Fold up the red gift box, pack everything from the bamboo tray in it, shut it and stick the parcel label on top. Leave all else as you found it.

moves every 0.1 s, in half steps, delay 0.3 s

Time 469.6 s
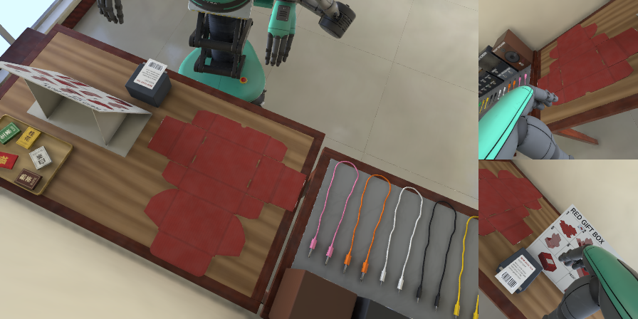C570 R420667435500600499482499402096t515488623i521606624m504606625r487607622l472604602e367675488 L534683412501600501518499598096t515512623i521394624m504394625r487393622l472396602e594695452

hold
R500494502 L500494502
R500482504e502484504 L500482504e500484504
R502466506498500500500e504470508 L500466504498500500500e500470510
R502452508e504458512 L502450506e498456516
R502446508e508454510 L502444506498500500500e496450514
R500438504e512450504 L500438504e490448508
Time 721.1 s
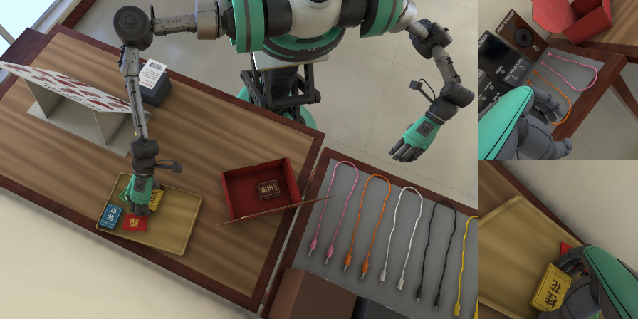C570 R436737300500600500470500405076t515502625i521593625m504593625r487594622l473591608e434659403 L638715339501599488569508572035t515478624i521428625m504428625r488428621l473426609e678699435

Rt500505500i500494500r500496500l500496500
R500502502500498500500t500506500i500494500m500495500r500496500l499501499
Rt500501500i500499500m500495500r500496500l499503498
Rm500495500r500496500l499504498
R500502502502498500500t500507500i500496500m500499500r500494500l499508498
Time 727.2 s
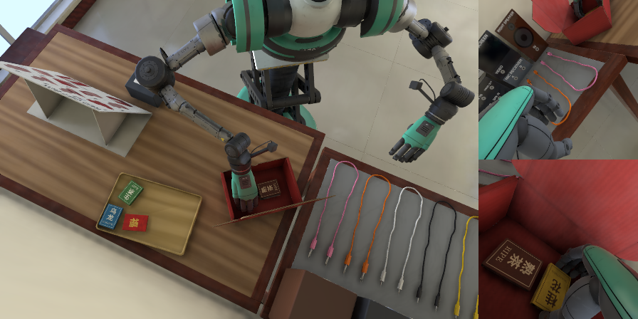C570 R516736305501600500524500403070t515503624i521588625m504588625r487587622l472590609e444685384 L638715339501599488569508572035t515478624i521428625m504428625r488428621l473426609e678699435

R480404497500504502500t500497500e492466496
R458426493500510502500t500499500
R436446490500514500500
R412472486502518500500
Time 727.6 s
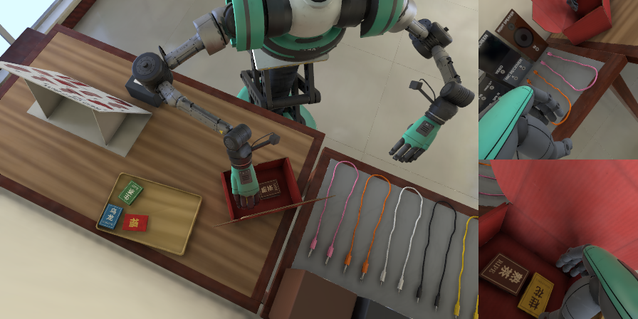C570 R515719305500600500524500403076t515501624i521592625m504592625r487592622l473592608e443681383 L638715339501599488569508572035t515478624i521428625m504428625r488428621l473426609e678699435

R398486485502520500500
R390496485500524500500
R386502487500526500500
R386506493500526502500
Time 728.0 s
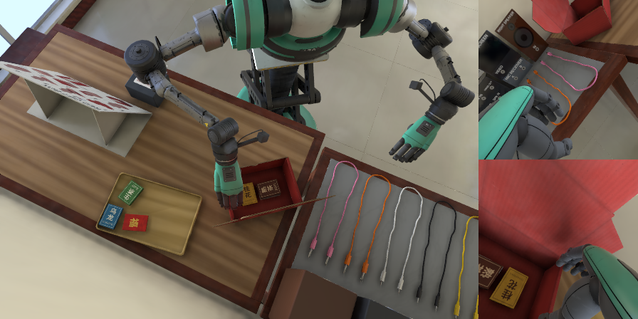C570 R501710303500600500514500401078t515500624i521593625m504593625r487593622l473592608e440673387 L638715339501599488569508572035t515478624i521428625m504428625r488428621l473426609e678699435

R388512499500526502500
R388516505500528504500
R388520509500528504500
R388522511500528504500
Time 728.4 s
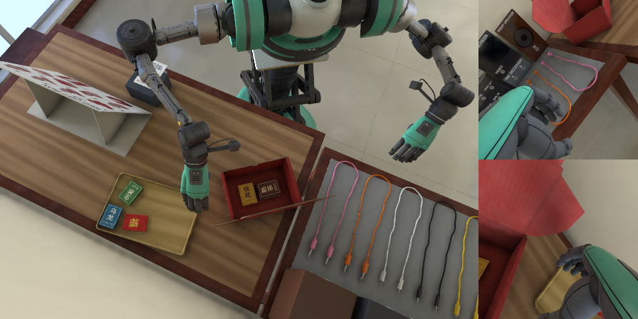C570 R479711300500600501496501400078t515500624i521593625m504593625r487593622l473592608e435664397 L638715339501599488569508572035t515478624i521428625m504428625r488428621l473426609e678699435

R388524511502528504500
R388524513502530504500
R388524513500530504500
R388524513500530506500e498496514
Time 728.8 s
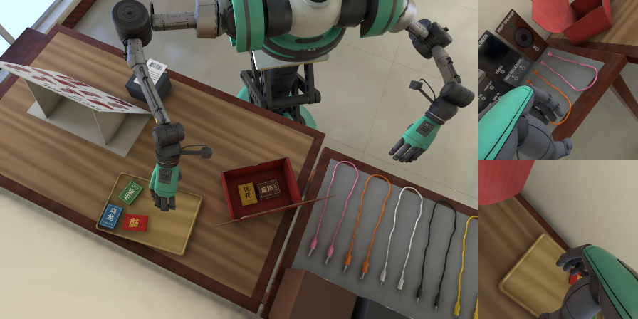C570 R456715302498600501477501403078t515500624i521593625m504593625r487593622l473592608e434656404 L638715339501599488569508572035t515478624i521428625m504428625r488428621l473426609e678699435

R388524513500528506500e498504508
R390524511502528504500e500502500
R396522513502526504500e500502496
R432514508500518504500
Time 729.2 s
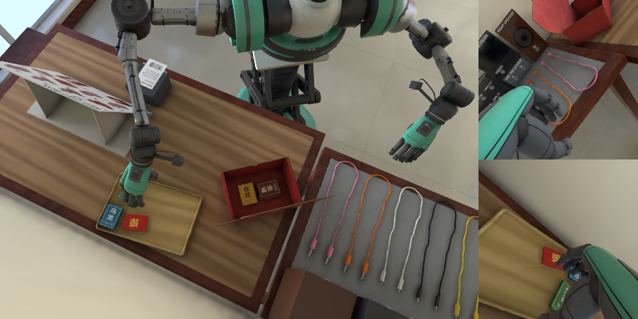C570 R434720304496600503458501409078t515500624i521593625m504593625r487593622l473592608e434652408 L638715339501599488569508572035t515478624i521428625m504428625r488428621l473426609e678699435

R472504503
hold
hold
hold
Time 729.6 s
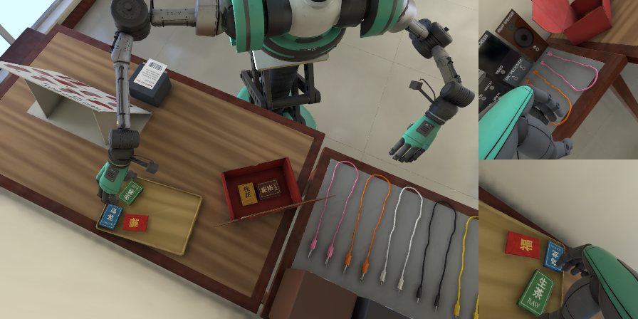C570 R417724306495600504445500417078t515500624i521593625m504593625r487593622l473592608e433653408 L638715339501599488569508572035t515478624i521428625m504428625r488428621l473426609e678699435

hold
R504530500
R508558498
R510570498
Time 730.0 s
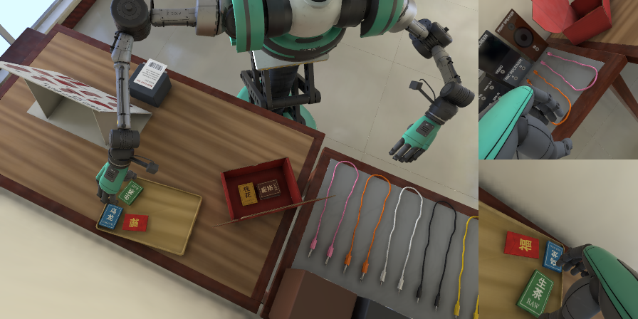C570 R417724306494600504445500417078t515500624i521593625m504593625r487593622l473592608e433653408 L638715339501599488569508572035t515478624i521428625m504428625r488428621l473426609e678699435

R506556498
R502532500
hold
hold
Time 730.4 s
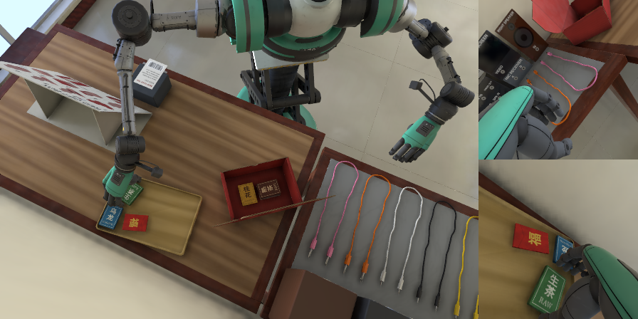C570 R418734306494600504445500417078t515500624i521593625m504593625r487593622l473592608e433656405 L638715339501599488569508572035t515478624i521428625m504428625r488428621l473426609e678699435

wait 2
Rt500507500i500494500m500495500r501496500l500494501
Rl500494501
Rt500507500i500494500m500495500r500496500l500496500
Rt500501500i500494500m500499500r500496500l499501499
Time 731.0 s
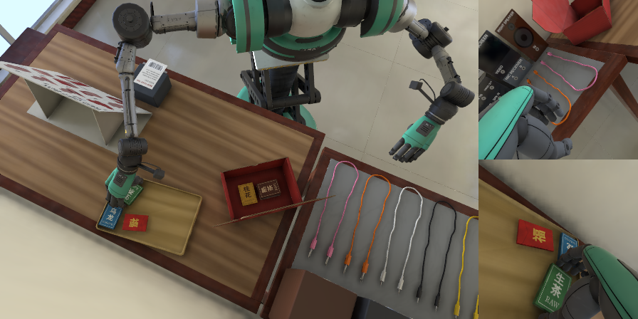C570 R418737306494600504445500417078t515500624i521593625m504593625r487594622l473592608e434657404 L638715339501599488569508572035t515478624i521428625m504428625r488428621l473426609e678699435

Rt500505500i499496500m500499500r500494500
Rt500513500i499494501m500497500l499503498
Rt500520500i499491501m500495500r500499500l499503498
Rt500520499i500490500r500499500l499503498
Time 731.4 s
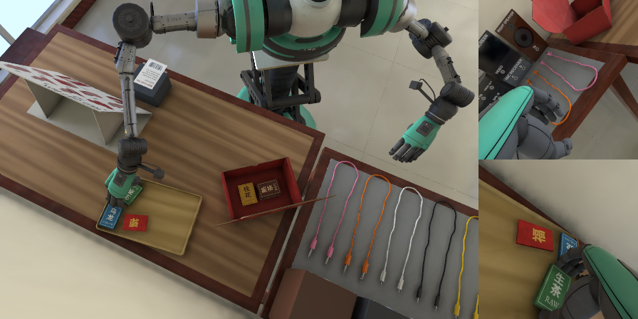C570 R418737306494600503445500417069t515505624i521590625m504589625r488589622l473583611e434657404 L638715339501599488569508572035t515478624i521428625m504428625r488428621l473426609e678699435

R500502500i500489500m500494500l499502498
hold
hold
R504480498m500494499r500498500
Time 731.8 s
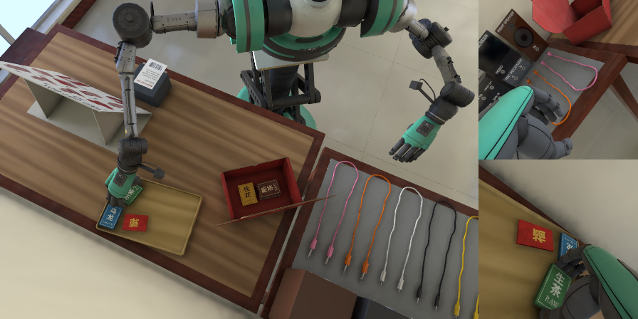C570 R418737306494600503445500417067t516507624i521589626m504589625r487587622l473582611e434657404 L638715339501599488569508572035t515478624i521428625m504428625r488428621l473426609e678699435

R508456496
R522432491500498500500
R540428489502494500500
R566434486500488500500
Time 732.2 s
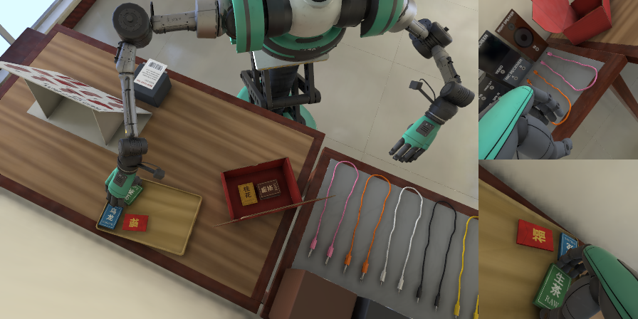C570 R418737306494600504445500417067t515507624i521589625m504589626r487587622l472584609e434657404 L638715339501599488569508572035t515478624i521428625m504428625r488428621l473426609e678699435

R586446484500482498500
R604460485500476498500
R616468487500472500500
R622474489500470500500
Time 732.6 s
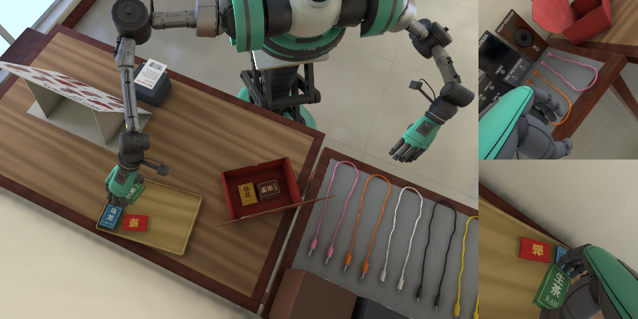C570 R426723304494600504448500415067t515507624i521589625m504589625r487587622l472585609e433655406 L638715339501599488569508572035t515478624i521428625m504428625r488428621l473426609e678699435

R622474489502470498500
R620476487502472498500
R620476489500472498500
R620480493500470500500
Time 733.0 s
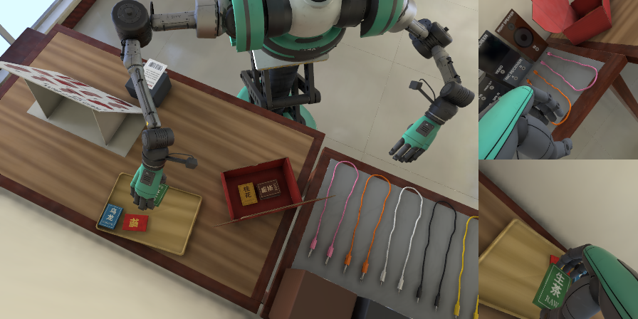C570 R448716301493600502464500407067t515507624i521589625m504589625r487587622l472585609e434656404 L638715339501599488569508572035t515478624i521428625m504428625r488428621l473426609e678699435

R620482499500470500500
R620488505500470500500
R620494513500470498500
R621498519500468498500
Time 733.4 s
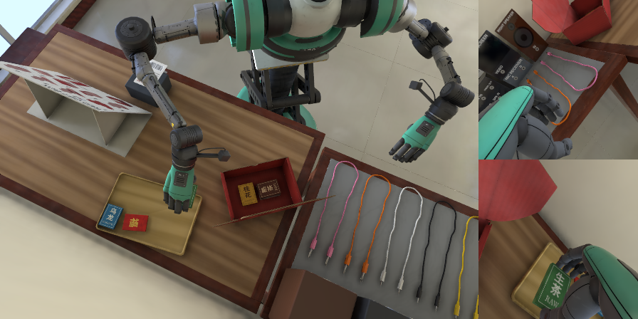C570 R472711299493600501483500401067t515507624i521589625m504589625r487587622l472585609e435664396 L638715339501599488569508572035t515478624i521428625m504428625r488428621l473426609e678699435

R621500523500468498500e529538453
R621502523500468500500e535540449
R613504521500470500500e539536449
R574502514500480498500
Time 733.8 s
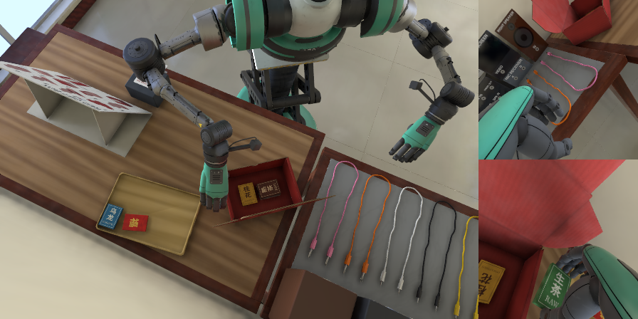C570 R496709301493600500504500400067t515507624i521589625m504589625r487587622l472585609e440674387 L638715339501599488569508572035t515478624i521428625m504428625r488428621l473426609e678699435

R530500507
hold
hold
hold
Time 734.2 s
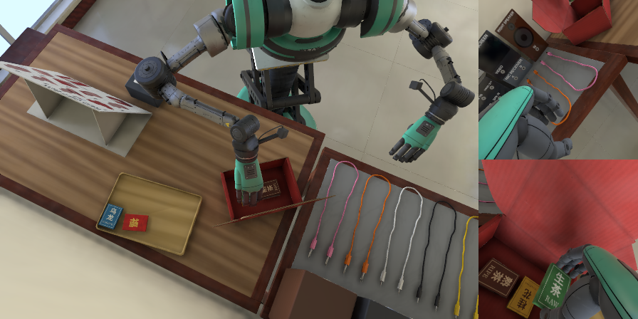C570 R516710305493600498523500403067t515507624i521589625m504589625r487587622l472585609e446681378 L638715339501599488569508572035t515478624i521428625m504428625r488428621l473426609e678699435

hold
R500542500
R498582500
R496600502
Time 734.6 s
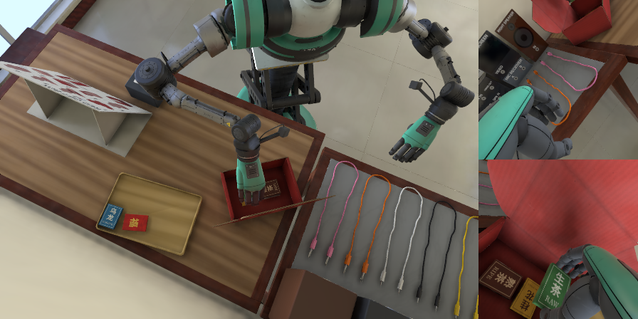C570 R517710305494600498524500403067t515507624i521589625m504589625r487587622l472585609e446681378 L638715339501599488569508572035t515478624i521428625m504428625r488428621l473426609e678699435

R498584502
R500568502
R500552502
R500530500
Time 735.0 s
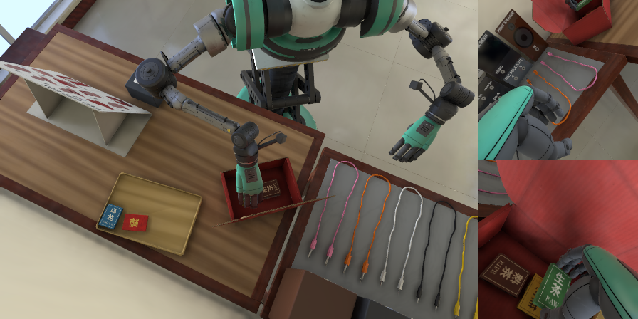C570 R517722305494600499524500403067t515507624i521589625m504589625r487587622l472585609e446683380 L638715339501599488569508572035t515478624i521428625m504428625r488428621l473426609e678699435

hold
hold
hold
R500496502t499514499i500492500m500496500
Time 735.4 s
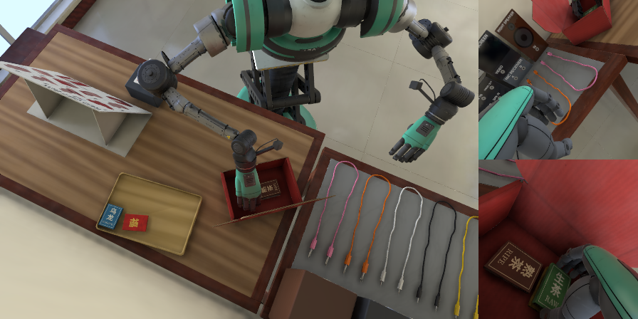C570 R517733305494600498524500403067t515507624i521589625m504589625r487587622l472585609e446686382 L638715339501599488569508572035t515478624i521428625m504428625r488428621l473426609e678699435

R500494500t500505500i500497500m500499500r500499500
R500494500t500499500i500501500m500501500r500501500
R500488500i500501500m500501500r500502500l500502500
R498450500t500498500i500502500m500502500r500503500l500503500
R494410498t500498500i500502500m500503500r500503500
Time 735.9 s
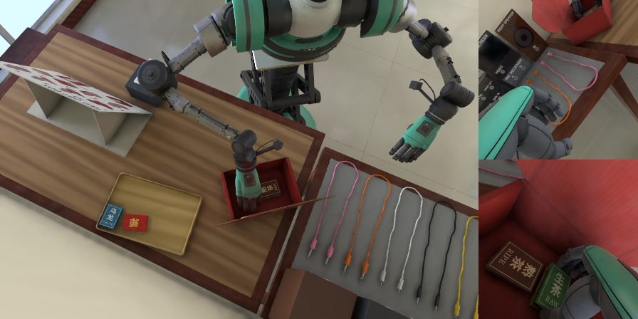C570 R517733305494600498524500403067t515507624i521589625m504589626r487587622l472585609e446686382 L638715339501599488569508572035t515478624i521428625m504428625r488428621l473426609e678699435

R482394496500502500500t500497500i500504500m500503500r500504500l500503500
R468410495502506500500t500496500i500502500m500501500r500504500l501504499
R440436490502512498500l501504499
R416462486502518496500i500499500l501503499
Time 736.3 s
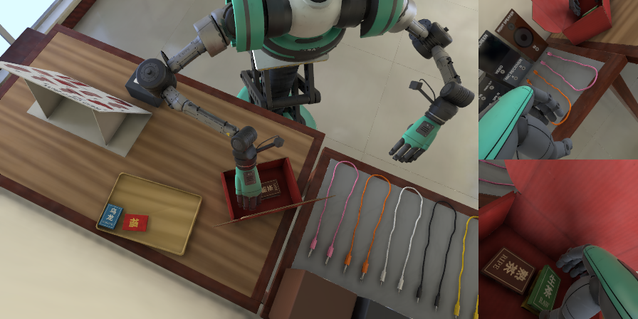C570 R517724305494600498524500403072t515504624i521591625m504592625r487589622l472587609e445684381 L638715339501599488569508572035t515478624i521428625m504428625r488428621l473426609e678699435

R394482483500522494500
R384492483500524494500l500502499
R379500481500524496500
R379504481502524496500
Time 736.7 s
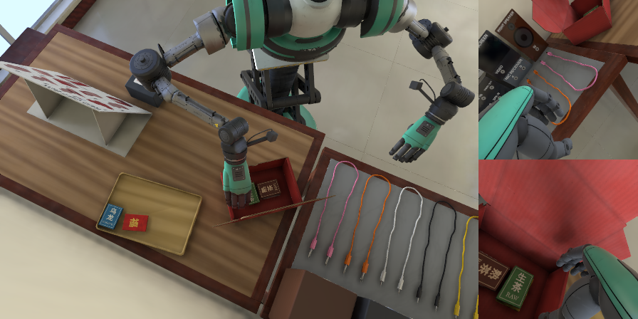C570 R508711304495600499518500402077t515501624i521594625m504593625r487593622l473592608e441677385 L638715339501599488569508572035t515478624i521428625m504428625r488428621l473426609e678699435

R379510481502524498500l500499501
R379516481500526502500
R382520483500526504500l500500501
R383522481500524506500l499501500
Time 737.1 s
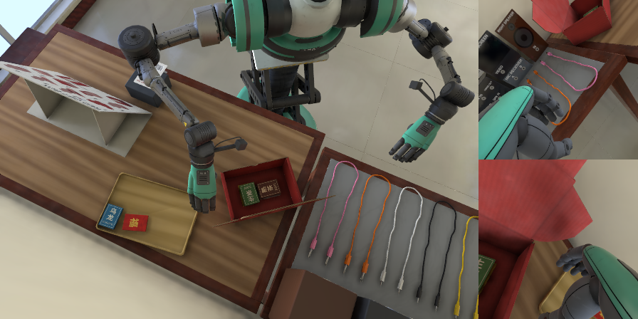C570 R483710300499600500500500400077t515500624i521593625m504593625r487593622l473594607e436666395 L638715339501599488569508572035t515478624i521428625m504428625r488428621l473426609e678699435

R383522481502524506500
R381524481502524506500
R381522481500524506500
R383524481500524506500
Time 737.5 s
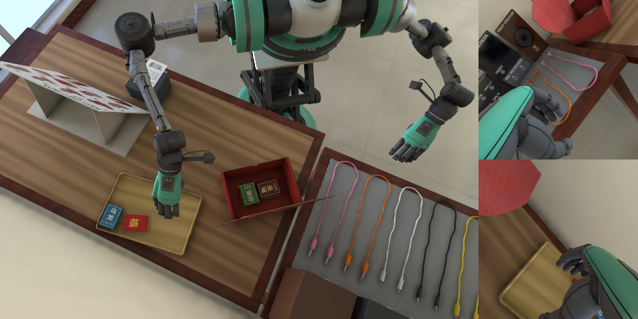C570 R459714296498600501483501401077t515500624i521593625m504593625r487593622l473593608e434661399 L638715339501599488569508572035t515478624i521428625m504428625r488428621l473426609e678699435

R383524481500524508500
R383524481502526508500
R383522481500526506500
R391520481500524506500e517536462
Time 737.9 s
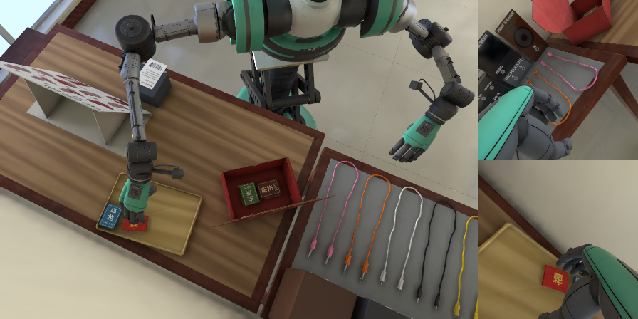C570 R438718292495600503469501405077t515500624i521593625m504593625r487593622l472594607e435663398 L638715339501599488569508572035t515478624i521428625m504428625r488428621l473426609e678699435

R430514488
R472504493
hold
hold
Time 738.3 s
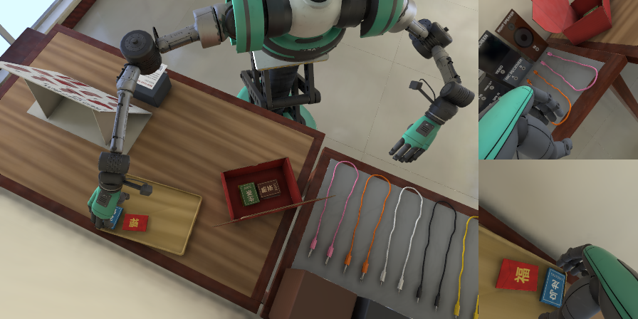C570 R415723289493600505453501412077t515500624i521593625m504593625r487593622l472594607e437671392 L638715339501599488569508572035t515478624i521428625m504428625r488428621l473426609e678699435

hold
hold
R496526496
R492550492
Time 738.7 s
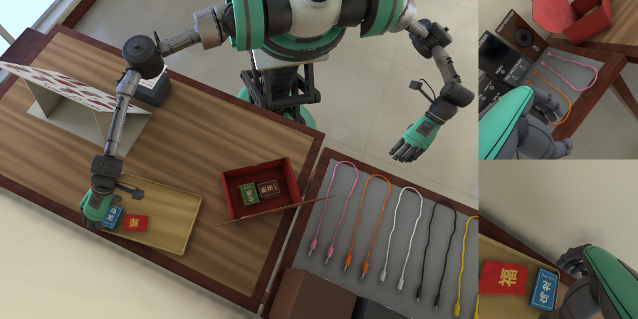C570 R408724288491599505450500414077t515500624i521593625m504593625r487593622l472594607e438672390 L638715339501599488569508572035t515478624i521428625m504428625r488428621l473426609e678699435

R492560492
R494546494
R500528504
R508512514
